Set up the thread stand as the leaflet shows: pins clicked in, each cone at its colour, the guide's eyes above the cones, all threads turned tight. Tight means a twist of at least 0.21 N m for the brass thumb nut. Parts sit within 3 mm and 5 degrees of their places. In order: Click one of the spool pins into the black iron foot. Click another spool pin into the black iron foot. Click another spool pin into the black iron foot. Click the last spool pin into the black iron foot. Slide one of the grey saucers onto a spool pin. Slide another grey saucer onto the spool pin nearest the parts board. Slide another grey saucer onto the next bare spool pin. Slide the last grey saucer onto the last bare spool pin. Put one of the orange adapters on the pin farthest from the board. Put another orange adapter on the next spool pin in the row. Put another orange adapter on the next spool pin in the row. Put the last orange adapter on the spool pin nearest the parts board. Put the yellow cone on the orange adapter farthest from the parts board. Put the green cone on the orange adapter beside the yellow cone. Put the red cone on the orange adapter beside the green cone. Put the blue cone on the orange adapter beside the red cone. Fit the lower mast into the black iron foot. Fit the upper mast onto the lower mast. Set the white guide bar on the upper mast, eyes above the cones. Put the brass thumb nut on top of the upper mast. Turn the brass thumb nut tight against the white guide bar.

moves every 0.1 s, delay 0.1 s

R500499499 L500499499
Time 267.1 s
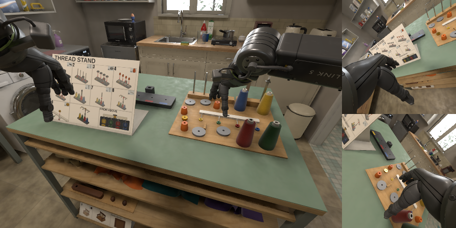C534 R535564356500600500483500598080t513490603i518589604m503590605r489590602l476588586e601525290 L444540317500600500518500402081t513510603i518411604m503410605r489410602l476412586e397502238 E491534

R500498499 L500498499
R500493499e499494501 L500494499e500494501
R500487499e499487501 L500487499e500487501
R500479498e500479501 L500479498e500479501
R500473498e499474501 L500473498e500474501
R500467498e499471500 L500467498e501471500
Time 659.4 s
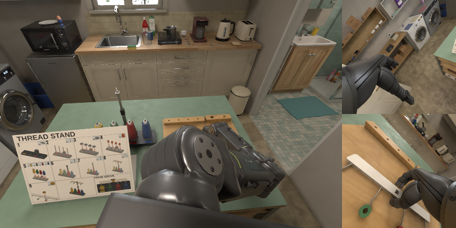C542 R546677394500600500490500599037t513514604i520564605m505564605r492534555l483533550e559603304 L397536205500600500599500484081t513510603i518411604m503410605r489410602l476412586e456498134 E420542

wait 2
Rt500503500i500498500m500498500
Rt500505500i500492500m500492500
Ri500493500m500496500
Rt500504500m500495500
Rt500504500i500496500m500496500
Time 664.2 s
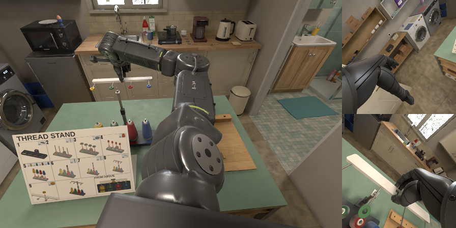C542 R440593412500600500490500599019t513523604i519555605m505555605r492536547l482535543e514556357 L397536204500600500599500484081t513510603i518411604m503410605r489410602l476412586e457498133 E420542

R483500492
R493500495
R498499497
hold
hold
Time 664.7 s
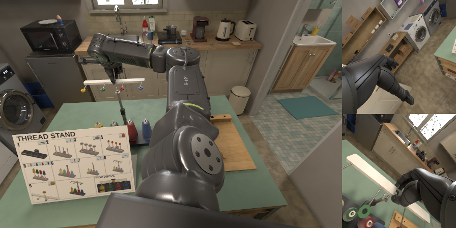C542 R433594409500600500490500599019t513523604i519555605m505555605r492536547l482535543e507552357 L397536204500600500599500484081t513510603i518411604m503410605r489410602l476412586e457498133 E420542

hold
hold
hold
R502497498
R503497498
hold
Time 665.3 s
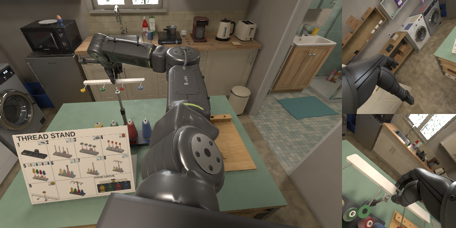C542 R433593409500600500490500599019t513523604i519555605m505555605r492536547l482535543e507552357 L397536204500600500599500484081t513510603i518411604m503410605r489410602l476412586e457498133 E420542

hold
hold
Rm500493497l501498502
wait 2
Rl501498502
hold
Rl501499501
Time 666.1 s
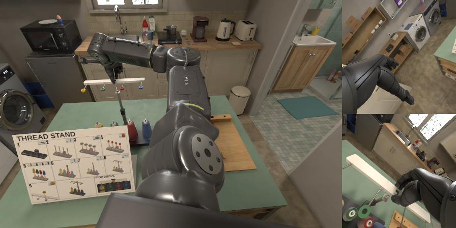C542 R433593409500600500490500599019t513523604i519555605m506555605r492536547l483532545e507552357 L397536204500600500599500484081t513510603i518411604m503410605r489410602l476412586e457498133 E420542

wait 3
R501502498
R501505498
R500511498500501499500
R500514498
R500515498
R501513498500501500500
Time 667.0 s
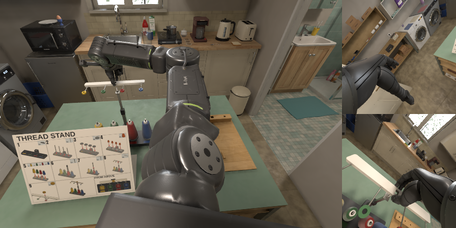C542 R433597409500600499490501600019t513523604i519555605m506555605r492536547l483532546e507552357 L397536204500600500599500484081t513510603i518411604m503410605r489410602l476412586e457498133 E420542

R501511498
R501509498
R501508498
R501507498
R501506498e498496500 Le499500501
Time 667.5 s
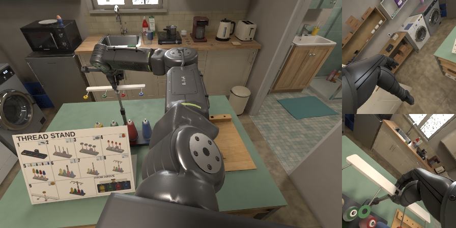C542 R433602409501600499491501600019t513523604i519555605m506555605r492536547l483532546e506553357 L397536204500600500599500484081t513510603i518411604m503410605r489410602l476412586e457498133 E420542

R501505499
R501503499
R502502499
hold
hold
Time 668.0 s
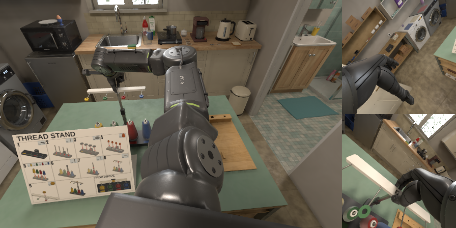C542 R433605409501600499491501600019t513523604i519555605m506555605r492536547l483532546e506552357 L397536204500600500599500484081t513510603i518411604m503410605r489410602l476412586e457498133 E420542

R501499498
hold
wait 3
R501500499
R501502499
R502503498
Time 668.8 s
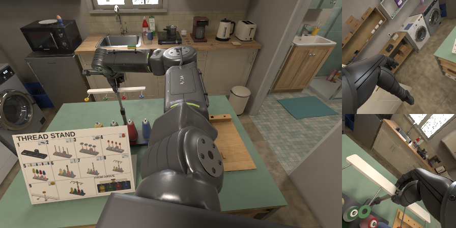C542 R433605409500600499491501600019t513523604i519555605m506555605r492536547l483532546e506552357 L397536204500600500599500484081t513510603i518411604m503410605r489410602l476412586e457498133 E420542

R502502498
R502501498
R501500499
hold
hold
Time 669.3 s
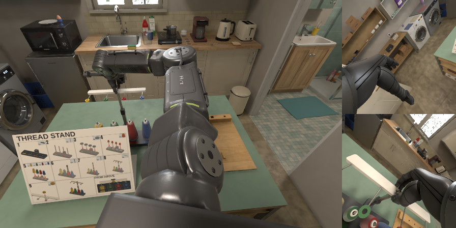C542 R433606409500600499491501600019t513523604i519555605m506555605r492536547l483532546e506552357 L397536204500600500599500484081t513510603i518411604m503410605r489410602l476412586e457498133 E420542

R501499498
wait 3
Rt501510497i499495499m500495498l499500500
Rt500504499i500498499m500498499l499500500
Rt500499500i500501500m500501500l501500500
Rt500499500i500502500m500501500l501500500
Rt500499500i500502500m500502500
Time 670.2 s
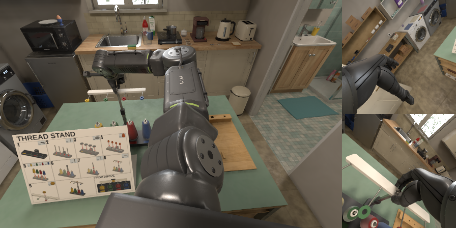C542 R433607409500600499491501600022t512521604i519556605m506556605r492536547l482532545e506552357 L397536204500600500599500484081t513510603i518411604m503410605r489410602l476412586e457498133 E420542

Rt500498500i500503500m500502500
Rt500494500i500506500m500506500r500499501l500500501
Rt500492500i500507500m500508500r500500503l500500502
Rt500494500i500506500r500498505
Rr500499503
Rr500498503l500500501
